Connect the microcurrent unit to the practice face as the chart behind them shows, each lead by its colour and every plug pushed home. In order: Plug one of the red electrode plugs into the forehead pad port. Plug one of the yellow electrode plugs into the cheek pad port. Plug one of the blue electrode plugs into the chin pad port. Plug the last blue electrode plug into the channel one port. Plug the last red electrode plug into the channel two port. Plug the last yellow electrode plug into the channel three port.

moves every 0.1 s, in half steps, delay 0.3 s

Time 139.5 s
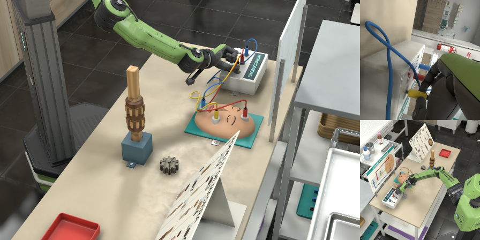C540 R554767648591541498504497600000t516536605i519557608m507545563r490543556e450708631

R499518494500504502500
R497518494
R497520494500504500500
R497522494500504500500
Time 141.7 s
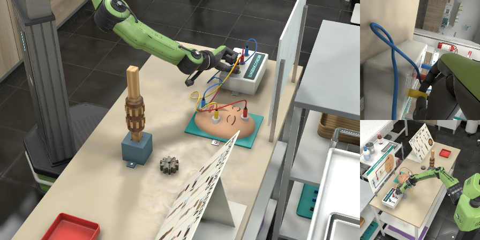C540 R554768648591541497505497600000t516536606i518558608m507544565r490542557e449708631

Rt500496500i500504500m500500504r500500502
Ri500501500r500500501
Ri500499500
R498498502500496500500
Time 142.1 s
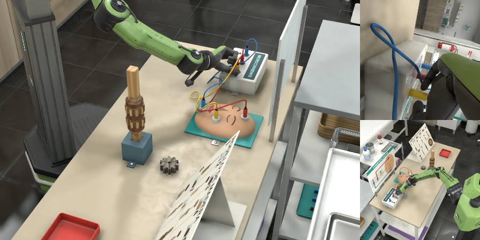C540 R554768648591541497505497600014t518527606i517568607m507543572r490540565e449708631

R494496501502494500500
R488494501504490500500
R484488500506486501500
R480480500508482501500
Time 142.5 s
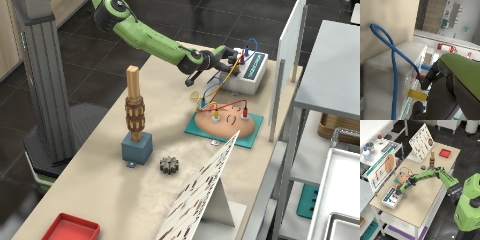C540 R553768648591541499503496600013t518527607i517567607m507544574r490540566e449708630

R478474500508480499500
R478468502510478497500
R480462502512478497500
R480456500512478497500
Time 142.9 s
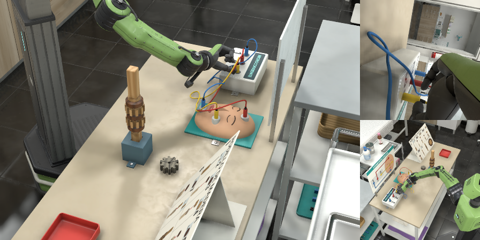C540 R549764648590541513490491599013t518527607i517567607m507544574r490540566e450705630

R480454500510478497500
R484460500508482497500
R490468501508488497500
R494482501504494498500
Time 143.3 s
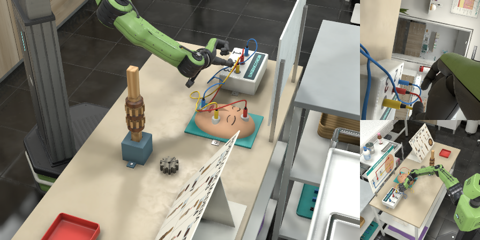C540 R545755649587538531474483595013t518527607i517567607m507544574r490540566e452702629

hold
R498500502500500500500
hold
R500500504t499496500i499504500
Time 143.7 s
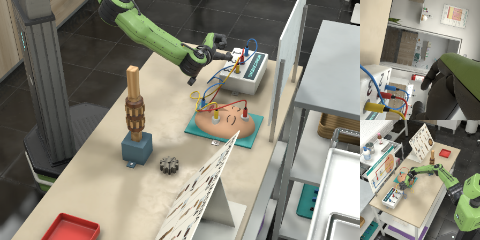C540 R543751649586536538468480592013t518527607i517567607m507544574r490540566e453701629

R498498522502496500500t498490501i498513502
R495496546504490500500t497485509i498520514
R489492571506484499500t498481516i498522517
R483488591508480499500t502482515
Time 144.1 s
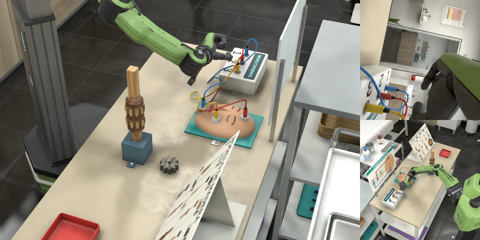C540 R543751650585535538467480592016t517525607i517569608m507544574r490540566e453701629

R478484598510480499500
R472482600510478499500t501494503i501501501
R466480597510478499500
R462478593510478501500
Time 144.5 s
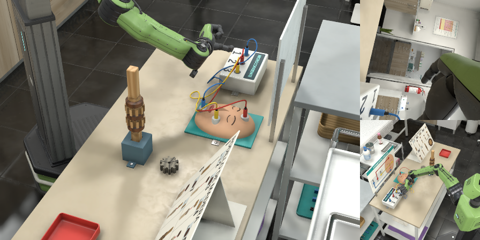C540 R539748669579532552455474585052t517502624i515593625m507544574r490540566e453701629

R458476590510478501500t499499500
R455474588512478499500t499500500
R449470585512478499500
R448468579510478501500
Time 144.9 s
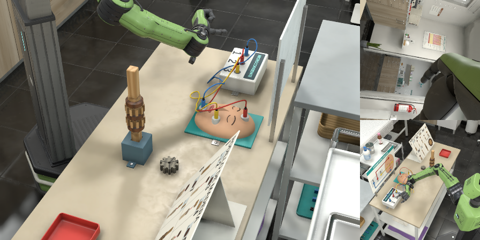C540 R531744690570528566442468575054t516500625i515594625m507544574r490540566e452700629

R453472563508484501500
R463480544506488501500
R480490522
hold
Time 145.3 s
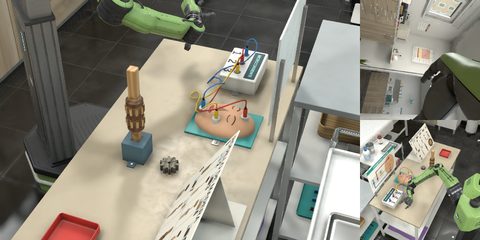C540 R520738707560522577432463563054t515500625i515594625m507544574r490540566e452700628

hold
hold
hold
hold
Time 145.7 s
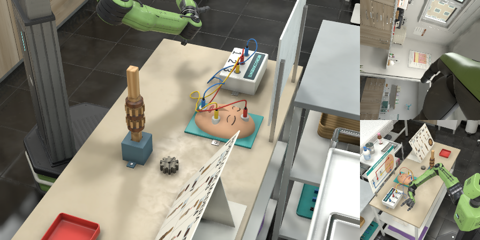C540 R517736710558521579431462561054t515500625i515594625m507544574r490540566e452700628

hold
hold
hold
hold
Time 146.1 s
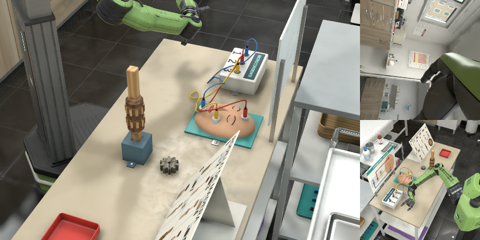C540 R517736710558521579430462561054t515500625i515594625m507544574r490540566e452699628

hold
hold
hold
hold
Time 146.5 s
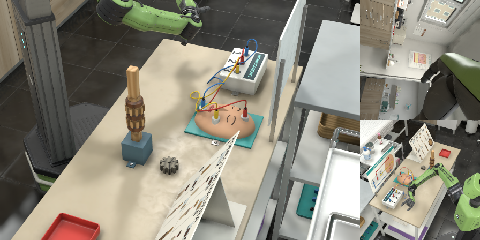C540 R517736710558521579430462561054t515500625i515594625m507544574r490540566e452699628

done
